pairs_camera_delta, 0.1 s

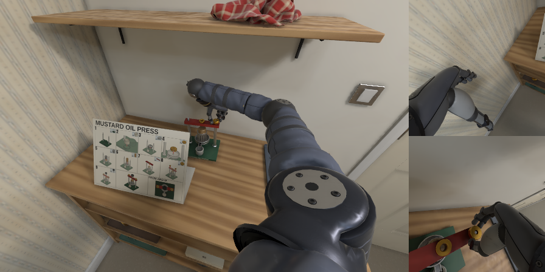R 56 -78 817, 0 75 66, 87 -33 37, 30, tips 13 24 124, 24 69 125, 6 68 125, -10 43 56, -22 42 51. L -543 132 215, 0 75 66, 73 45 -51, 96, tips 15 12 123, 21 -106 124, 4 -106 125, -13 -107 122, -28 -104 102. Base. Head -47 41. Camera 669, 0 -75 -66

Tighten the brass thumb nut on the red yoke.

R: position x=+1 y=+0 z=-1 rotation rx=-0.5 ry=-19.2 rz=-16.7 grip=+7 thumb thumb_x=+1 thumb_y=-3 thumb_z=+0 index index_x=+0 index_y=+3 index_z=+0 middle middle_x=+0 middle_y=+5 middle_z=+0 ring ring_x=+0 ring_y=-1 ring_z=+4 little little_x=+1 little_y=-2 little_z=+3 | L: position x=+1 y=+0 z=-1 rotation rx=+0.0 ry=+0.0 rz=+0.0 | base forward=+0 left=+0 turn_left=+0.0 | head pan=+0.1 tilt=+0.0
